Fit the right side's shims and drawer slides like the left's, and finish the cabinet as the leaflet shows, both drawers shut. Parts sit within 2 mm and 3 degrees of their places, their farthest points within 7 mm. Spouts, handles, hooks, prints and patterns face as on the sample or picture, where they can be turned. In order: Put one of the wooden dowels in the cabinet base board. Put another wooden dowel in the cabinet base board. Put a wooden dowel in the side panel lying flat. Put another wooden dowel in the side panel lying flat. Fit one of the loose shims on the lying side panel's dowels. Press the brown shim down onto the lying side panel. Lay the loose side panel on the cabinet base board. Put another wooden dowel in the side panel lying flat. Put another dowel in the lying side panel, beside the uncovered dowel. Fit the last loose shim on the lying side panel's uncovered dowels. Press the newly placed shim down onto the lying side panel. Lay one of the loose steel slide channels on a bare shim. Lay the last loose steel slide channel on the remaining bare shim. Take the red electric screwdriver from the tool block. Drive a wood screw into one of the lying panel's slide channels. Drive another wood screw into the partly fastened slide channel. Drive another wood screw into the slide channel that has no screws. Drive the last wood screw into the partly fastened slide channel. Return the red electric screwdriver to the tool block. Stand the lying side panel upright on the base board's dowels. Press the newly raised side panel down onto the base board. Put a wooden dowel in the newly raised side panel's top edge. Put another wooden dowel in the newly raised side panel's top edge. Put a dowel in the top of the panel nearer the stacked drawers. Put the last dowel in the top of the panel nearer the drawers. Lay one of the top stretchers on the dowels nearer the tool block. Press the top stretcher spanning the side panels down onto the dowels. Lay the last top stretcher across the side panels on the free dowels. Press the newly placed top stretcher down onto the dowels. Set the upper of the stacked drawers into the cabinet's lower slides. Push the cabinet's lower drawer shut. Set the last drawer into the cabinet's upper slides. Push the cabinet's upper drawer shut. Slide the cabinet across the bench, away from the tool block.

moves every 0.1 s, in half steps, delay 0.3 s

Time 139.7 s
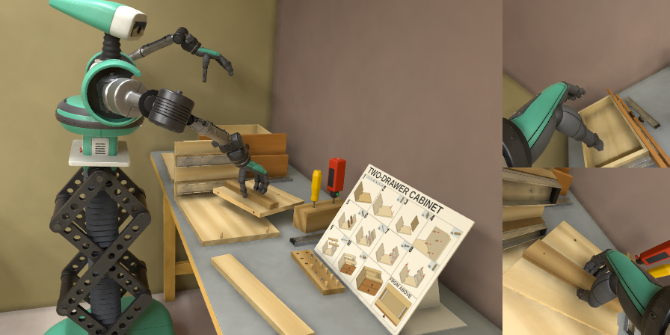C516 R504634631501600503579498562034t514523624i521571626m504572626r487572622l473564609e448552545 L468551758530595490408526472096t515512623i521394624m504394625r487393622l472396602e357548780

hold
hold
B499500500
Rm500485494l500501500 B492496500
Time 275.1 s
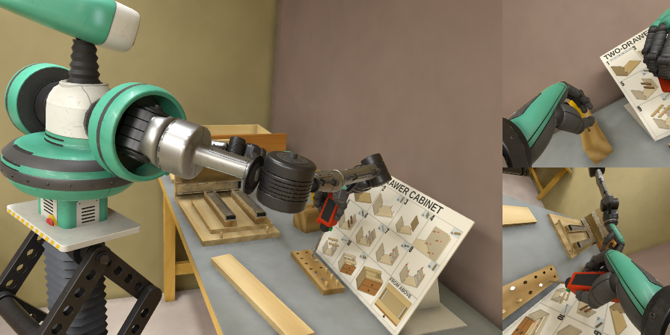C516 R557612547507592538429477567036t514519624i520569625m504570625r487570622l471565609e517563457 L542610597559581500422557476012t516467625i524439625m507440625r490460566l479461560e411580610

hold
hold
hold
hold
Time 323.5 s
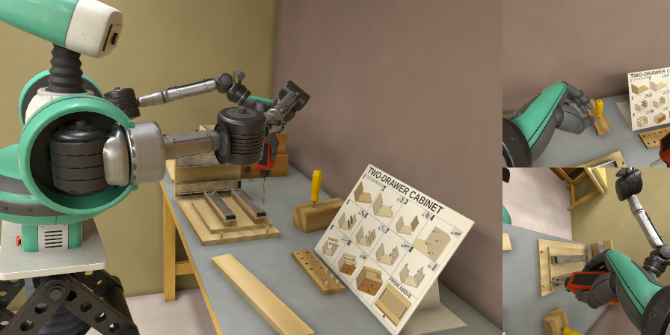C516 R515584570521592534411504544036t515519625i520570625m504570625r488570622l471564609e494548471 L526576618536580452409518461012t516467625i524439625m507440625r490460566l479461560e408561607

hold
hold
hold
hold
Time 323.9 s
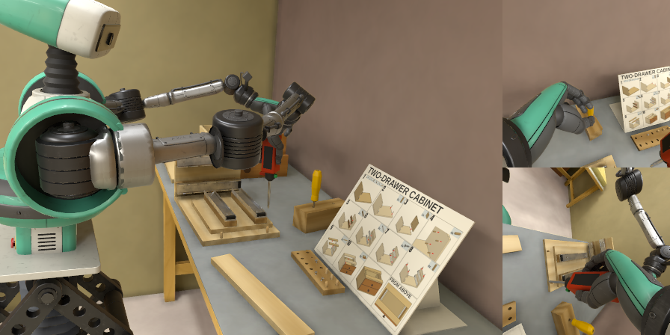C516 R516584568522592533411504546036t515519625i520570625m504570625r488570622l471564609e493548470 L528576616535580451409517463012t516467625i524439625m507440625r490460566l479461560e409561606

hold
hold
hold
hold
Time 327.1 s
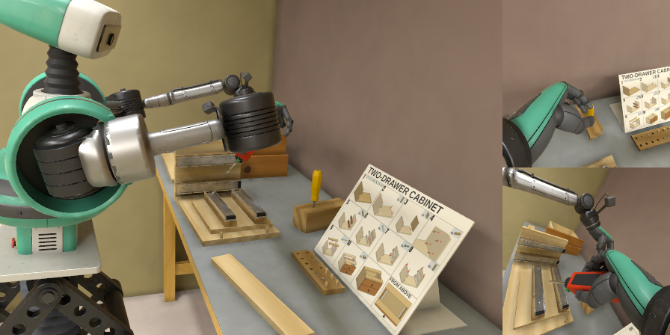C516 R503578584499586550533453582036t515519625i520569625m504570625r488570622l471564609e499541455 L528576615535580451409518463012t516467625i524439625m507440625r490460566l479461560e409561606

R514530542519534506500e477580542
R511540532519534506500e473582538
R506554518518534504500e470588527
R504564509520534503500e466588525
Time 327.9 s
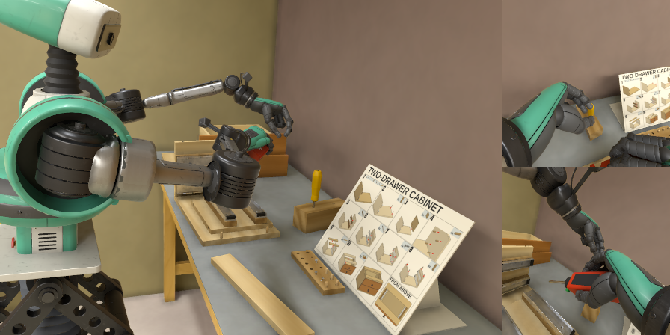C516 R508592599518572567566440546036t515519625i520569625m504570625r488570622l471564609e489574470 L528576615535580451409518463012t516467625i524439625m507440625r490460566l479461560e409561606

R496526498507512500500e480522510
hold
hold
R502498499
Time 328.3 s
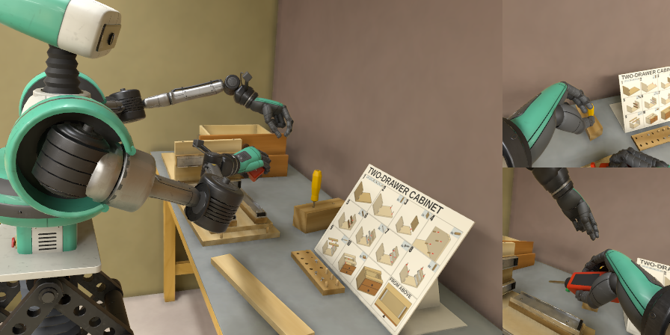C516 R508604599530565570572437528036t515519625i520569625m504570625r488570622l471564609e482583473 L528576615535580451409518463012t516467625i524439625m507440625r490460566l479461560e409561606

hold
hold
Lt499505501i500494502m499503498
R499496498 Lt499518502i498479503m498513486
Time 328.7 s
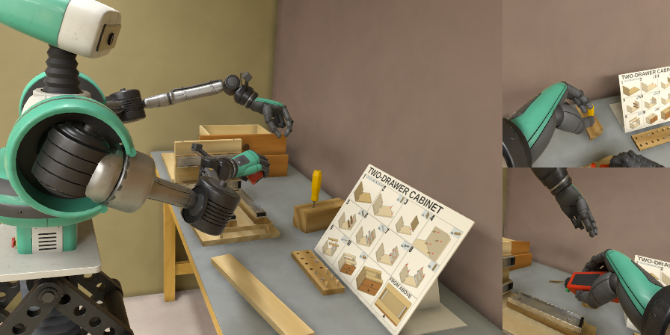C516 R508605599530565570573437527036t515519625i520569625m504570625r488570622l471564609e482583474 L528576615535580451409518463012t516467625i524439625m507440625r490460566l479461560e409561606

Lt499533501i495465501m499517468
Lt500538498i495464497m501510459
Lt501528496i494477495m501501468
Lm501499483
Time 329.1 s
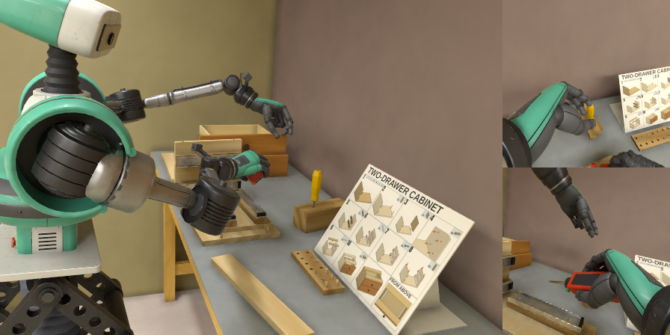C516 R508605599530565570573437527036t515519625i520569625m504570625r488570622l471564609e482583474 L528576615535580451409518463034t514485627i522417629m505454608r490460566l479461560e409561606

hold
hold
L490506503501492502500t500498501i499503501
L479514506505484504500t500492501i499509500
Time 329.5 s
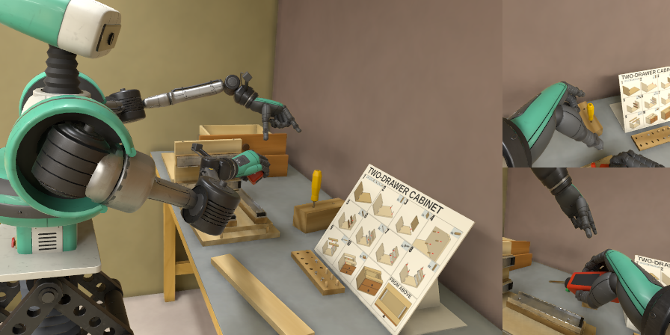C516 R508605599530565570573437527036t515519625i520569625m504570625r488570622l471564609e482583474 L528576615535580451409518463070t515512623i516398625m506456575r490460566l479461560e409561606

L468524511506474505500t500489501i500511500
L462528513506470508500t500487501i500510500
L460532513506468508500i500510500
L460532513506466508500i500512500
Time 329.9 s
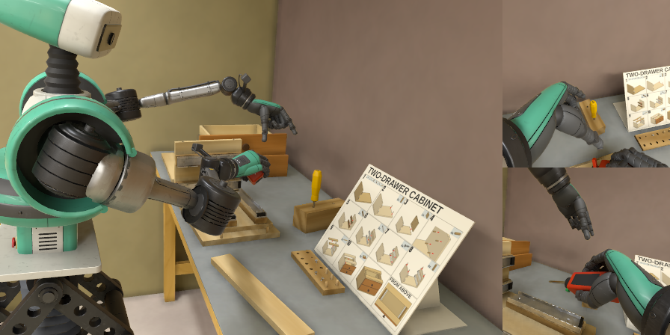C516 R508605599530565570573437527036t515519625i520569625m504570625r488570622l471564609e482583474 L523580617539583459414516451057t515504624i515408625m506456575r490460566l479461560e403561608

L461532514506466508500t500497498i500510499
L461530514506466511500t500492499i500511500
Rt501544483i500476492m500487495l502500500 L461532514504466512500t500490500i500512500
L461532514503466510500t500488500i500511500
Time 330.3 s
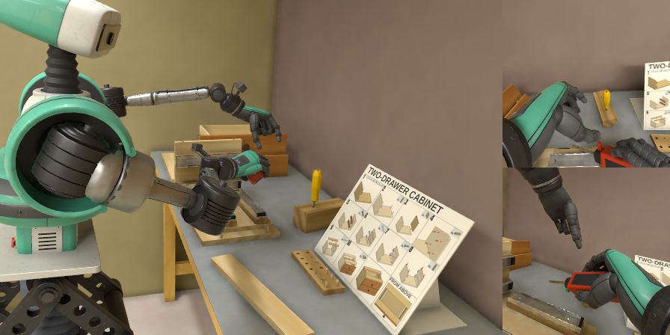C516 R508605599530565570573437527036t515519625i520569625m504570625r488570622l471564609e482583474 L516586621542586471425514435042t515496625i515421625m506456575r490460566l479461560e393559609

L462532516503466510500t499489500i500512500
L462532516504466512500t500490500i500505500
Rl501498499 L462532516504464512500t500490500i501505500
L462532516503464510500t500489500i500502500
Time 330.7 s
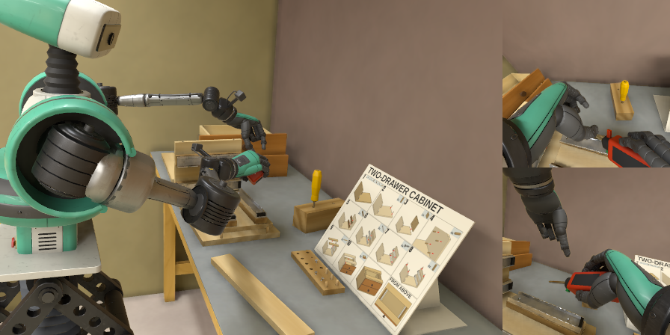C516 R508605599530565570573437527036t514519625i521569625m504570625r488570622l472565609e482583474 L508593624541590483442511419022t515482624i515434625m507456575r490460566l479461560e388559609

L462530516501466512500t500499500i500502500
L462530516500466513500t500496498i501507498m500500498r500500499l500499498
L462532516498466511500t500496500i500501500m499500500r499500500l501500500
L463534517498466511500t500496500i500502500m499500500
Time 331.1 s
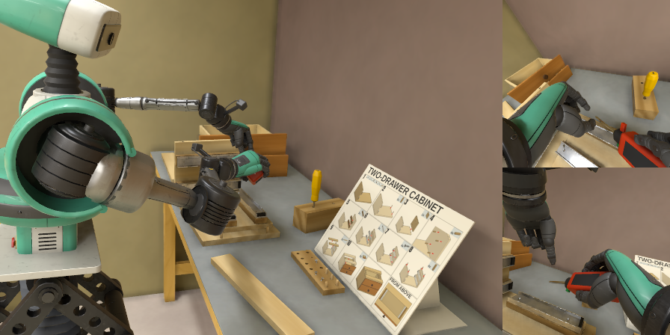C516 R508605599530565570573437527036t514519625i521569625m504570625r488570622l471564609e482583474 L500600629536593495464509407009t515472625i516439626m507456575r490460566l479461560e387559609

L463532517498466511500t500494499i500504499m500500498r500499498l500500498
L463532517498466511500t500498500i500498500m501500500r501500500l500500501e510502500
L463532517498466511500m500500501r500500501l500500501
L463532517497466512500
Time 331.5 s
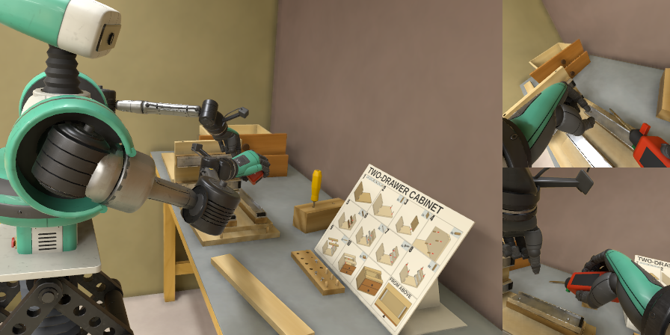C516 R508605599530565570573437527036t514519625i521569625m504570625r488570622l471564609e482583474 L492607633529596502487506401003t515468624i516443625m506456573r490460565l479461559e388561609

L463532517496464511500
L463532517496464511500
L462532519496466511500
L462532519494466509500
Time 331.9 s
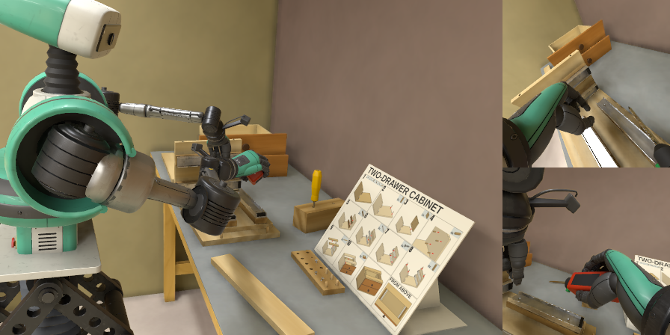C516 R508605599530565570573437527036t514519625i521569625m504570625r488570622l471564609e482583474 L484614636521598506512503401004t515467624i516440625m506456574r490460566l479461560e391562609

L463530520493466508500
L468532517493470508500
Rt503544483 L478540511495480506500
L488544507498490504500
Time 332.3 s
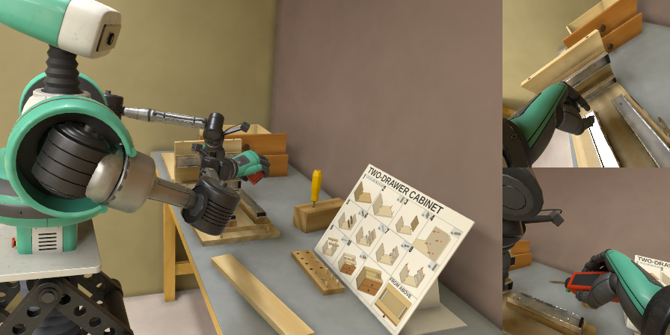C516 R508605599530565570573437527036t514519625i521569625m504570625r488570622l471564609e482583474 L476621641513599506536501407004t515467624i516440625m506456574r490460566l479461560e393564608

L496530501
hold
hold
hold
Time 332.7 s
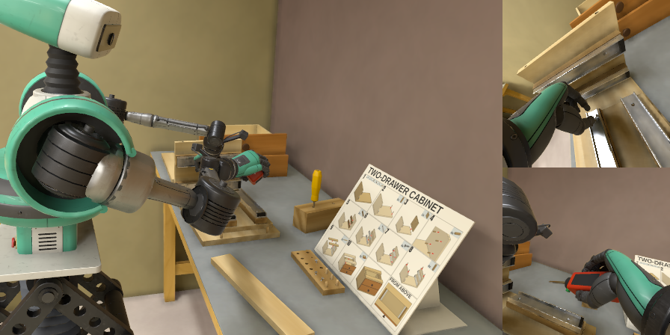C516 R508605599530565570573437527036t515519625i521569625m504570625r488570622l471564608e482583474 L473629642510599504544500410004t515467624i516440625m506456574r490460566l479461560e395567608

L500506500
L498516501500504500500
L498522501500506500500
L497520500500506500500
L499520498499506498500
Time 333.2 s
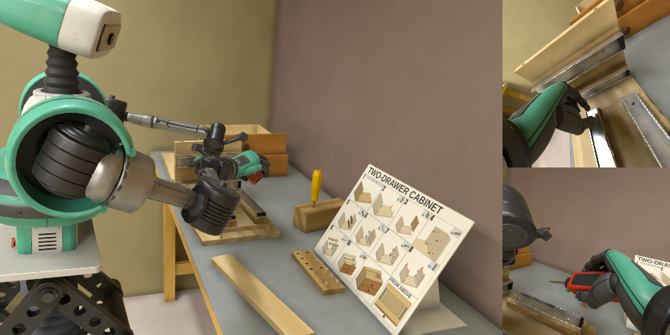C516 R508605599530565570573437527036t515519625i521569625m504570625r488570622l471564608e482583474 L473630642510599504544500410004t515467624i516440625m506456574r490460566l479461560e395568608

L499518498499506498500
L500510500
hold
hold
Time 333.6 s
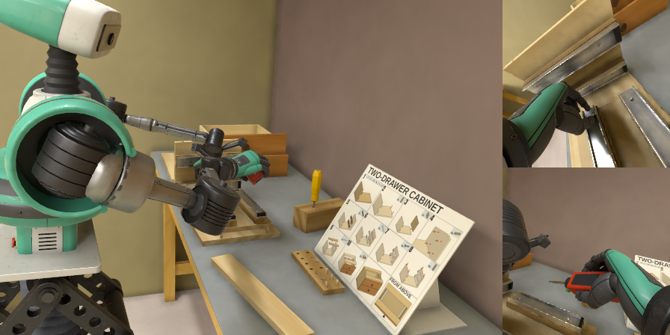C516 R508605599530565570573437527036t515519625i521569625m504570625r488570622l471564608e482583474 L473635642510599503539499408004t515467624i516440625m506456574r490460566l479461560e394568608

hold
L499502498
L499506498
L499508498
L499506498
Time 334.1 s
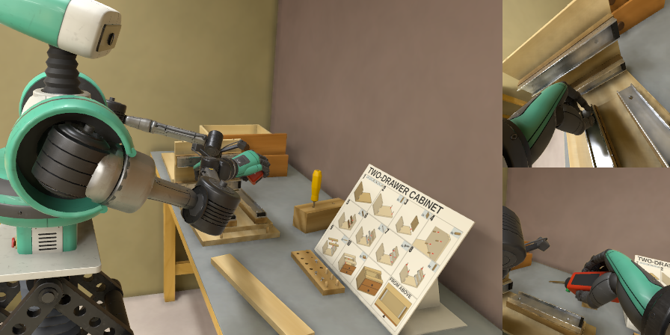C516 R508605599530565570573437527036t515519625i521569625m504570625r488570622l471564608e482583474 L473636642511599503539499408004t515467624i516440625m506456574r490460566l479461560e394569608

L499504498
L499502498
hold
L500500500
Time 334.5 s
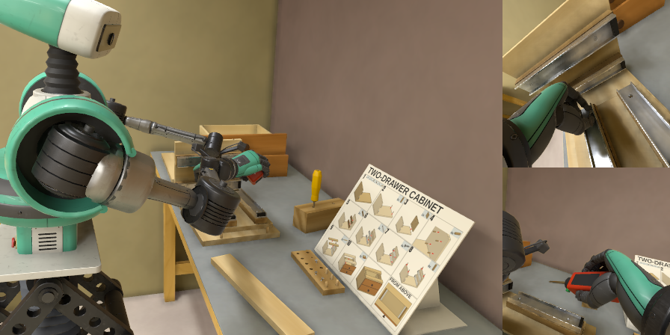C516 R508605599530565570573437527036t515519625i521569625m504570625r488570622l471564608e482583474 L473637642511599503539499408004t515467624i516440625m506456574r490460566l479461560e395569607

hold
Li499499500
hold
Li499499501
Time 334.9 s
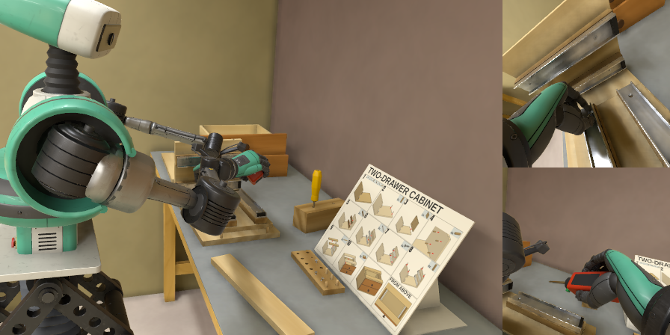C516 R508605599530565570573437527036t515519625i521569625m504570625r488570622l471564608e482583474 L473637642511599503539499408004t515467624i516440625m506456574r490460566l479461560e395569607

hold
L498502501
hold
Li499498500
Li499497500
hold
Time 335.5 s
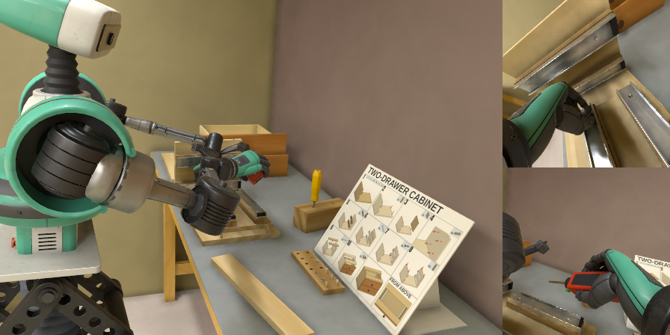C516 R508605598530565570573437527036t515519625i521569625m504570625r488570622l471564608e482583474 L473637642511599503539499408004t515467624i516441625m506456574r490460566l479461560e395569607

L499502498t500495500i500503500
hold
Li501504500
Lt500496500i501505500
Lt500496500i501505500
Lt500496500i501505500
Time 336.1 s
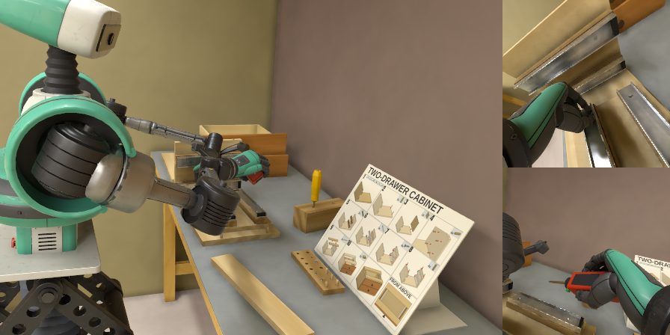C516 R508605599530565570573437527036t515519625i521569625m504570625r488570622l471564608e482583474 L473637643511599504539499408000t515463624i516443625m506456574r490460566l479461560e395569607

Lt500499499i500503499
Lt500494498i501507497m500500498r500500498l500500498
Lt500493498i501508497m500500497r500500497l501500497
Li501504498m500500497r500500497
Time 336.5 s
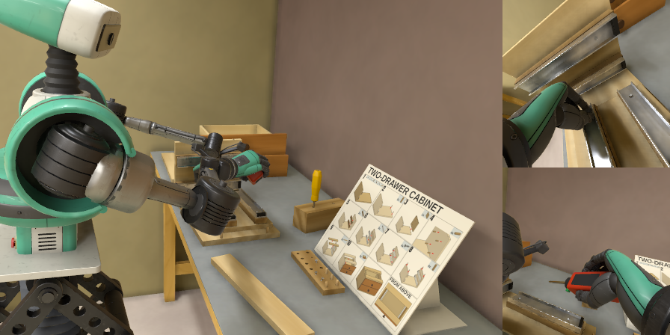C516 R508605598530565570573437527036t515519625i521569625m504570625r488570622l471564608e482583474 L473637642511599504539499408000t515459624i517447626m506456574r490460566l479461560e395569607

Lm500500497r500500497l501499497
Lt501489497i501507497m500500497r500500497
Lm500500497r500500497l500500498
Lm500500497r500500497l500500498
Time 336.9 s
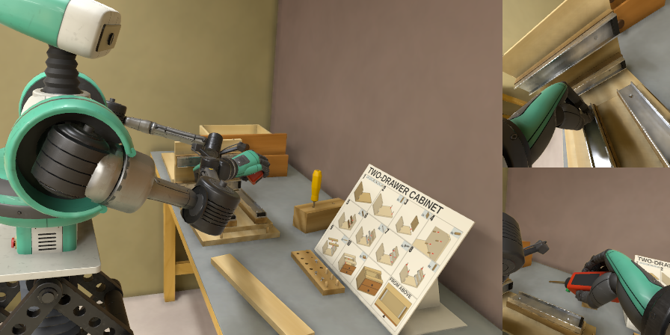C516 R508605598530565570573437527036t515519625i521569625m504570625r488570622l471564608e482583474 L473637642511599503539499408000t515460625i517451625m506456570r490460562l479460556e395569607

Lm501500497l500500498
Rt504544483m500486495l500499500 Lm501500497r500499498l500499498
L500500500m500499498
L500498500r500499499l500499499
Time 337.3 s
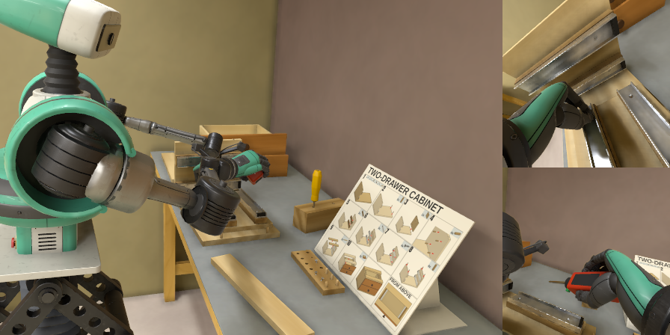C516 R508605598530565570573437527036t515519625i521569625m504570625r488570622l471564608e482583474 L473637642511599503539499408000t514460625i517451625m506456567r490460559l479460554e395569607

Rt503545483l501501500 L500494500r500498499e501492502
L499492498t501490498i501505498r500499500
L499488498t501496499i500498500m500501502r500500502l501501502
L499486498m500501505r500501504l501501504
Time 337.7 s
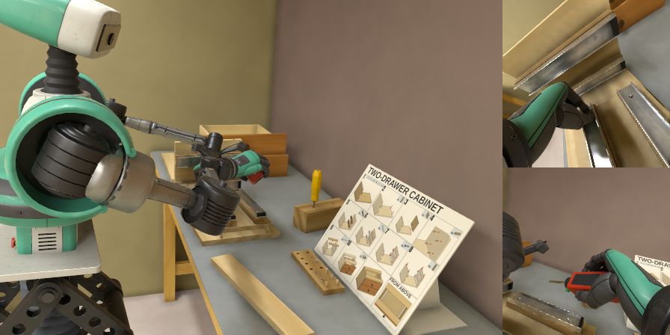C516 R508605599530565570573437527036t515519625i521569625m503570625r488569621l471564609e482583474 L473637643510599503539499408000t514460625i517453624m506455565r490458557l478459552e395569607

Rl501499500 L502484499m500501506r500501505l501501505
L502486499m500500505r500501505l500501504
L500488500m500500504l500501503
L500490500r500500502
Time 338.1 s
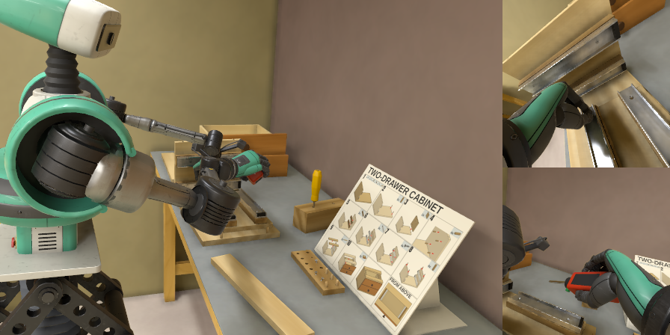C516 R508605599530565570573437527036t515519625i521569625m503569625r488569621l471564609e482583474 L473634642511599503539499408000t513461625i517451625m506456570r490459562l479460557e394568608

Lm500500502
Lr500500501l500500501
L499498498
hold
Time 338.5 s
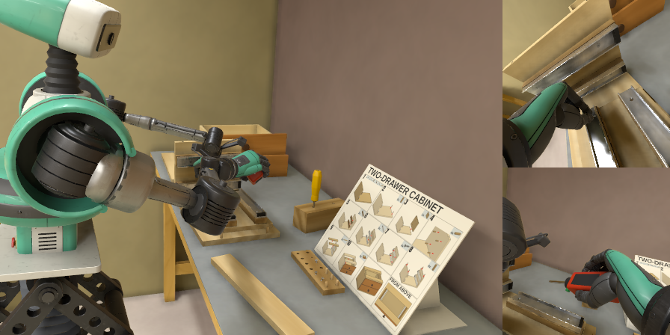C516 R508605599530565570573437527036t515519625i521569625m503569625r488569621l471564609e482583474 L473633642511599503539499408000t513461625i517451625m506456574r490460565l478461559e394567608

Lt502496499
Li500498501
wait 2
Lt502493498i500503499m500500499l501500499
Lt502493498m500500498r500500498l501499498
Lm500500497r500500497
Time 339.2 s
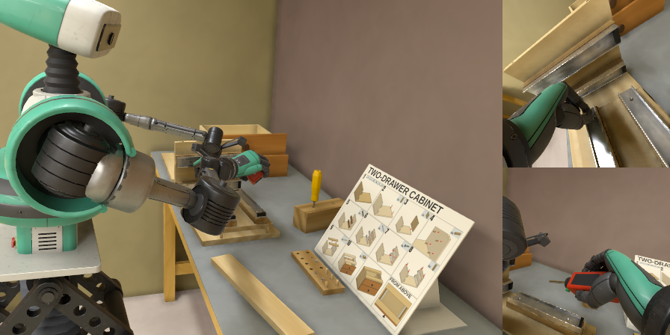C516 R508605599530565570573437527036t515519625i521569625m503569625r488569621l471564609e482583474 L473633642511599503539499408000t513460625i517449625m506456574r490460566l479461559e394567608

Lt501495498i500502499r500500498
Lm500500499
Lt501497499i500499500m500500501r500500501
Lt502497499m500500502l500501501
Lr500500502
Rt502545483m501486495
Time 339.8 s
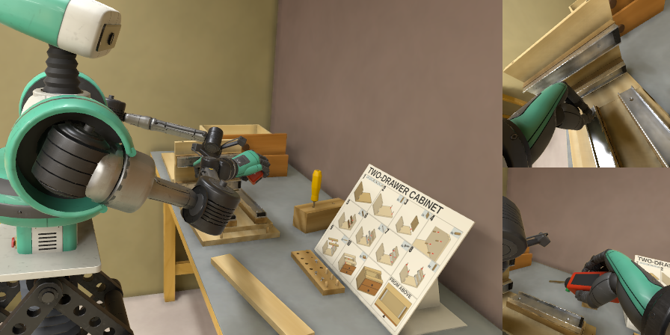C516 R508605599530565570573437527036t515519625i521569625m503569625r488569621l471564609e482583474 L473633642511599503539499408000t513461625i517451625m506456572r490460564l479460558e394567608

Lm500500501l500500501
hold
Li500498500
hold
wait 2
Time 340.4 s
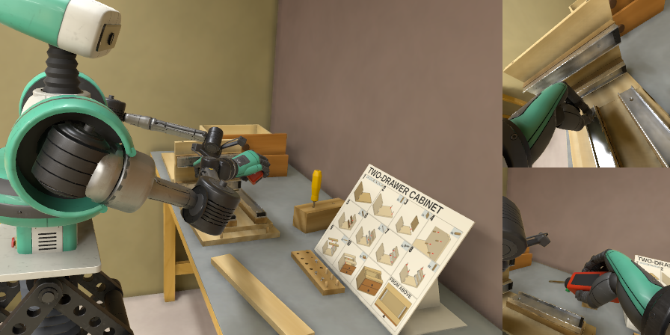C516 R508605599530565570573437527036t515519625i521569625m504569625r488569621l471564609e482583474 L473633642511599503539499408000t513462625i517451625m506456574r490460565l479461559e394567608

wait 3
Lt501496499
hold
hold
Li500497501
hold
Li500498500
Lt502494498i501503499m500500498r500500498l500500498
L500484500m500500497r500500497
L500462500t501497499i500499500
L499436498m500501500r499500500
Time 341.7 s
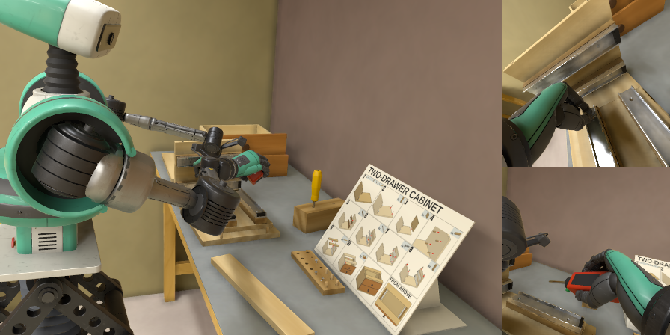C516 R508605599530565570573437527036t515519625i521569625m504569625r488569621l471564609e482583474 L473633642511599503539499408000t513461624i518450625m506456573r490460565l479461559e394567608

L499420498m500500501l500500501
L499410498i500498500r500500501
L500406497r500500501
L499430498m500500501
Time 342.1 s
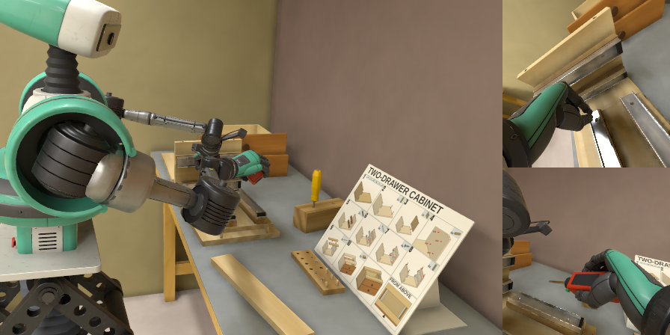C516 R508605599530565570573437527036t515519625i521569625m504569625r488569621l471564609e482583474 L473621642511599503539499408000t513461624i518450625m506457572r490460563l478461558e392564609

L500468500
L500494500
Lt501497499
hold
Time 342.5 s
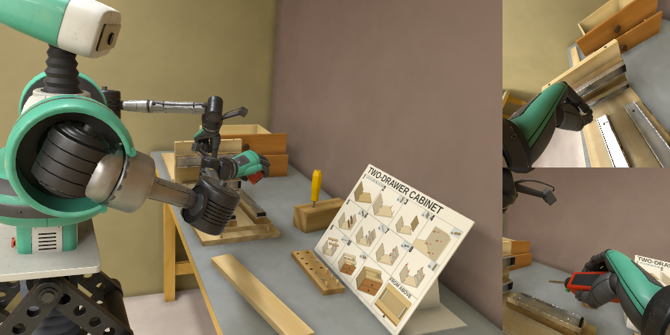C516 R508605598530565570573437527036t515519625i521569625m504569625r488569621l471564609e482583474 L473608642511599503539499408000t513461624i518450625m506457573r490460564l478461558e392561609

hold
Lt500501500i499492502
Lt500516503i498478504
Lt499531503i497458502m500500501r500500501
Lt502540500i499451497l501500501
Lt502535496i500467495m500500501r500500502
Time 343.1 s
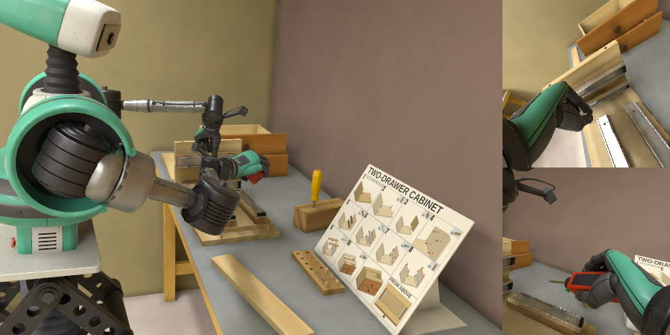C516 R508605599530565570573437527036t515519625i521569625m504569625r488569621l471564609e482583474 L473608642511599503539499408000t513462625i518447626m506457573r490460564l478461558e392561609

Lt501523495i500483495
Lt500512497
hold
hold
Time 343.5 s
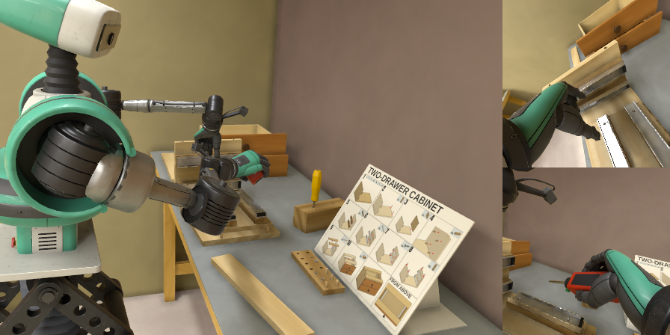C516 R508605599530565570573437527036t515519625i521569625m504569625r488569621l471564609e482583474 L473608642511599503539499408064t515506625i516397625m506457574r490460566l479461559e392561609

Lt501500500e501486502
Li500496499e500474503
Lt500499500i499497499e502468503
L499500498e500470503
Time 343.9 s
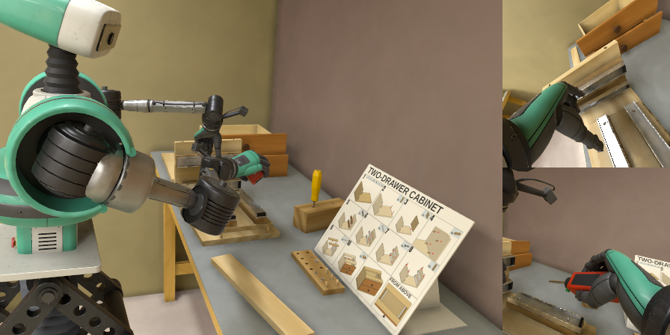C516 R508605599530565570573437527036t515519625i521569625m504569625r488569621l471564609e482583474 L473608642511599503539499408071t515513623i516397625m506457574r490460566l479461559e392560609

Le504474502
Le498476501
Le503474500
Le503472500
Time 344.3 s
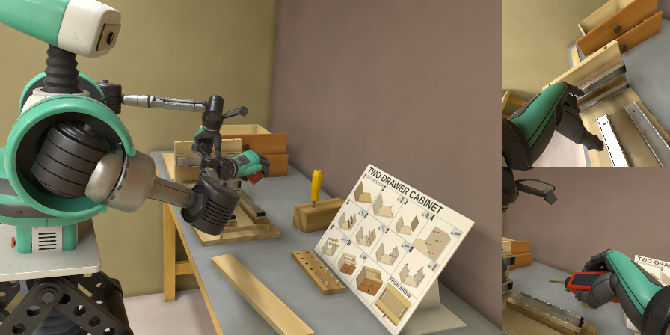C516 R508605599530565570573437527036t515519625i521569625m504569625r488569621l471564609e482584474 L473608642511599503539499408072t515512623i515394624m506457574r490460566l479461559e392554610

L499498498e507470500
Le504474499
Re499494498 Le506470498
hold
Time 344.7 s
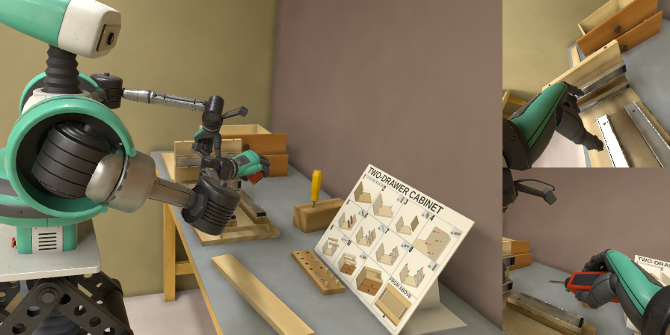C516 R508605599530565570573437527036t515519625i521569625m504569625r488569621l471564609e482584474 L473608642511599503539499408072t515512623i515394624m506457574r490460566l479461559e393549610

hold
L499500498
hold
hold
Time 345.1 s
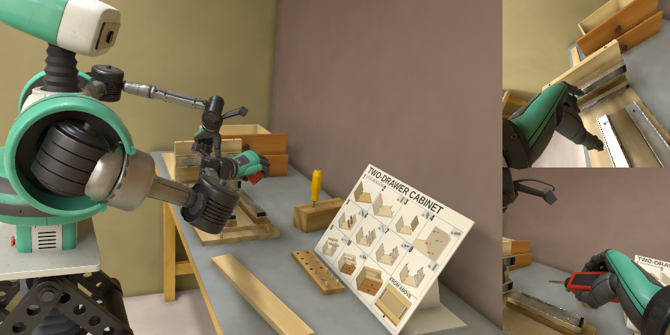C516 R508605599530565570573437527036t515519625i521569625m504569625r488569621l471564609e482583474 L473608642511599503539499408072t515512623i515394624m506457574r490460566l479461559e393545609

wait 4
L500474500t500492502i500502501
L500444500500502503500t500486502i500507502
L500416500t500485500i500511502e495478496
L500402500500504503500t500487494i500512501e498472497
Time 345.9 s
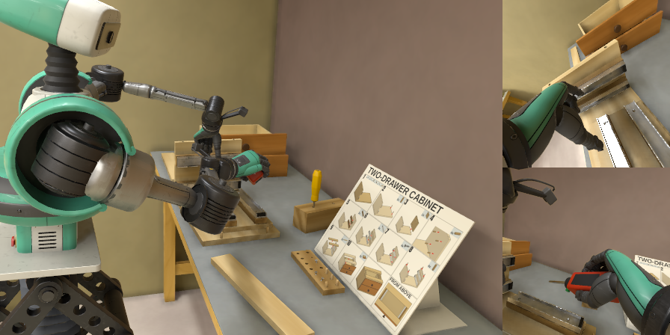C516 R508605599530565570573437527036t515519625i521569625m504569625r488569621l471564609e482583474 L473608642511599503539499408072t515512623i515394624m506457574r490460566l479461559e393545609

L502392499500504503500t500489487i500511495e502472496
L502386499500504503500t501489484i500509490e506470495
L500386500500504503500t501491488i501510484e511470494
L500394500500504503500t501488494i501510487e512470493
